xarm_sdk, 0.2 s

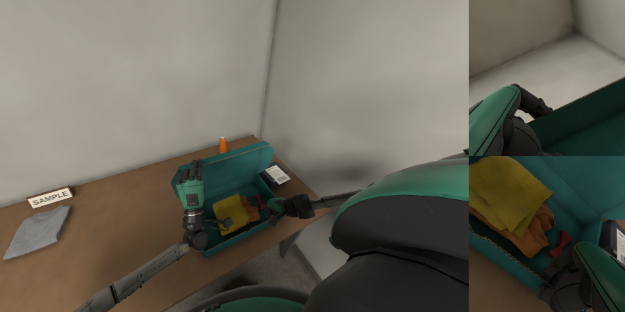R 294 -323 49, -13 -1 -99, 99 4 -13, 0, tips 15 40 124, 21 53 126, 3 52 125, -12 51 122, -28 49 109. L 471 -87 309, 95 -30 5, 5 1 -100, 35, tips 12 -9 124, 26 -62 128, 8 -56 127, -10 -43 56, -21 -41 51. Base. Head -26 41. Camera 77 -36 689, 67 -33 -66, -43 -90 0
right.set_servo_cartesian([293.8, -323.4, 48.7, -172.3, 0.2, 92.5])
right.set_gripper_position(0)
right.move_thumb(15.4, 39.5, 123.9)
right.move_index(21.1, 52.9, 125.6)
right.move_middle(3.2, 52.5, 124.8)
right.move_ring(-12.0, 51.4, 121.6)
right.move_little(-28.2, 48.6, 108.9)
left.set_servo_cartesian([470.5, -87.0, 309.4, -87.2, 1.4, -107.4])
left.set_gripper_position(314)
left.move_thumb(11.6, -8.7, 123.9)
left.move_index(25.6, -61.9, 128.1)
left.move_middle(7.7, -56.4, 127.4)
left.move_ring(-10.0, -42.8, 56.2)
left.move_little(-21.3, -41.4, 50.8)
base.move(0.0, 0.0, 0.0)
head.move(-25.7, 41.2)

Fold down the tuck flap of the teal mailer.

right.set_servo_cartesian([294.0, -324.1, 48.3, -172.2, 0.2, 92.3])
right.move_thumb(16.1, 58.1, 116.2)
right.move_index(19.9, 44.8, 122.1)
right.move_middle(4.7, 47.6, 122.4)
right.move_ring(-12.3, 48.1, 119.9)
right.move_little(-27.3, 47.6, 108.1)
left.set_servo_cartesian([470.4, -86.4, 304.6, -87.4, 1.5, -107.4])
left.set_gripper_position(297)
left.move_thumb(11.6, -8.5, 123.4)
left.move_index(25.2, -59.4, 127.2)
left.move_middle(7.6, -55.0, 126.8)
left.move_ring(-10.5, -42.2, 56.6)
left.move_little(-21.4, -41.4, 50.8)
base.move(0.0, -0.1, 0.0)
